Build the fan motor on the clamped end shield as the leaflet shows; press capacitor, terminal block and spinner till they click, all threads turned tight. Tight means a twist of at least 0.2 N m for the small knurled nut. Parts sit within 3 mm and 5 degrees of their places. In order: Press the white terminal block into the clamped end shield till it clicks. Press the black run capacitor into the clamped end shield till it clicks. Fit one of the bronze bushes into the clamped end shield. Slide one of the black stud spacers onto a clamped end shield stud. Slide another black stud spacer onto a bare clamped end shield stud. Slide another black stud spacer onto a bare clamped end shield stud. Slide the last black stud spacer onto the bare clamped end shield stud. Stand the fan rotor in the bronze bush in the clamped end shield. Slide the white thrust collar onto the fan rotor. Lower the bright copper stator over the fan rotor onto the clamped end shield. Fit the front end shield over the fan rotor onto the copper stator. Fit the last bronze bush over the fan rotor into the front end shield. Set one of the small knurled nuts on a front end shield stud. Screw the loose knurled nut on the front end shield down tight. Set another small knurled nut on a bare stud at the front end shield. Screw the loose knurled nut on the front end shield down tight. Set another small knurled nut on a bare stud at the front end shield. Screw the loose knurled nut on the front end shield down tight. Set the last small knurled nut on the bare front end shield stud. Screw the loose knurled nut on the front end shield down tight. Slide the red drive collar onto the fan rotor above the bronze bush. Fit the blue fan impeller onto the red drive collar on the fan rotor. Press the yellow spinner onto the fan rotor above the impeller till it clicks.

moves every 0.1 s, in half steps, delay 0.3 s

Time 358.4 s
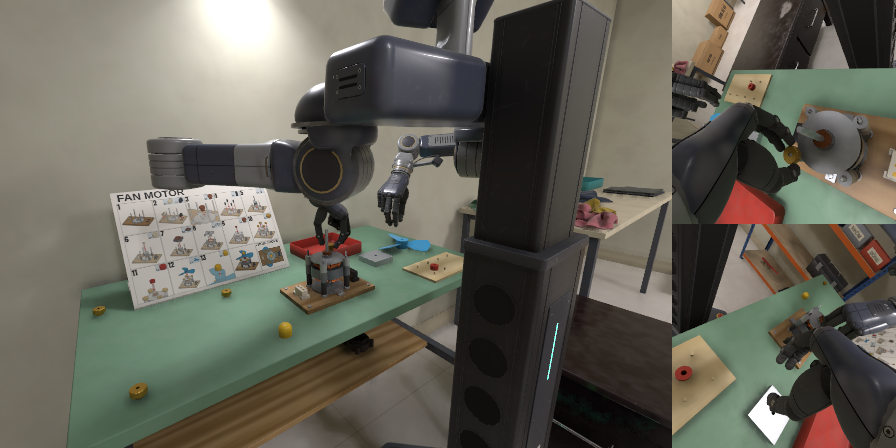C515 R544559475500600500445500416040t515519624i524574625m506574625r490541566l479539559e631502487 L494566449489599505401489496024t516475624i525436626m506435626r490457556l478458550e427508388

L502500496501424498500r500500503l500500501e512446496
L503498499500426500500t499500500r500500503l501502503e501490507
L500498500500426500500l501502505e502510520
L499498502501424498500r500500502l501501504
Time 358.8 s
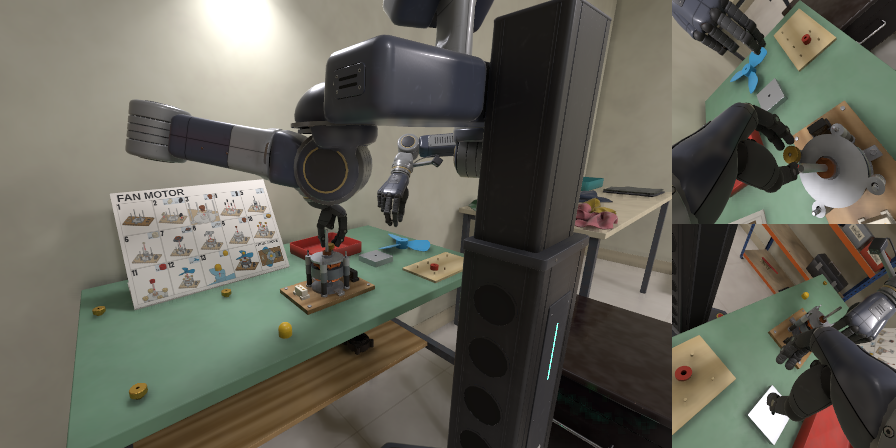C515 R544559475500600500445500416040t515519624i524574625m506574625r490541566l479539559e631502487 L494566449488599497426489433024t516473624i525434626m506434626r490458558l478459551e427493381

L497500501500420500500
L498500499500412500500r500501501l500500501
L498500499500404500500r500501501l500500501e533498584
L498500499500398500500m500501500r500500502l500500502
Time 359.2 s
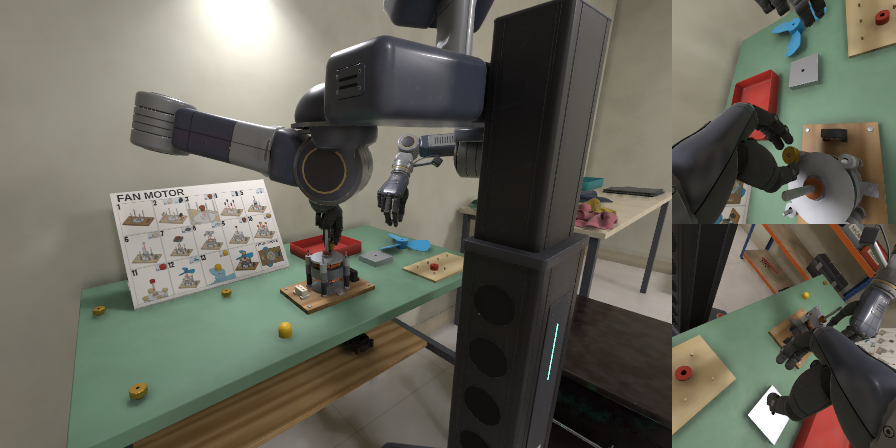C515 R544559475500600500445500416040t515519624i524574625m506574625r490541566l479539559e631502487 L494566449492599491473489404025t515473624i524434625m506433625r490458561l478461556e428492384

L498500499499394502500r500500502e551504598
L497506497497394501500e555512589
L497512497497402501500r500501501
L498510495499440502500
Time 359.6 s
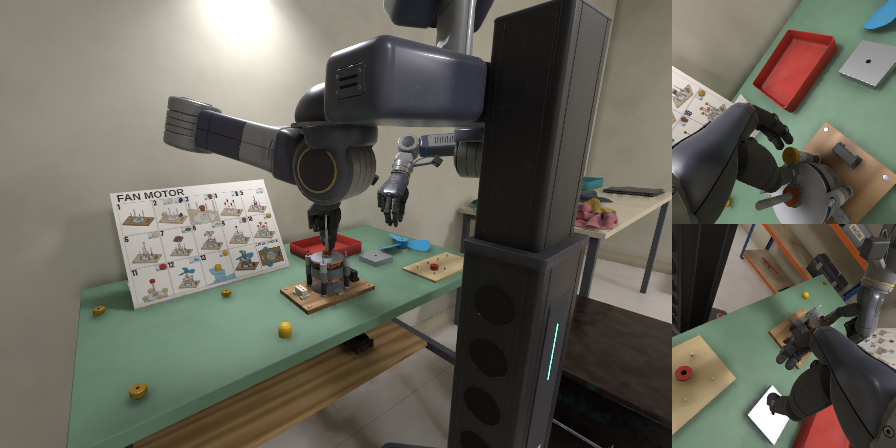C515 R544559475500600500445500416040t515519624i524574625m506574625r490541566l479539559e631502487 L494566449500599488542489410025t515474624i524434625m506433625r490458563l478461557e435492401

L500504496499478502500r500501501
Lt500498500
hold
hold
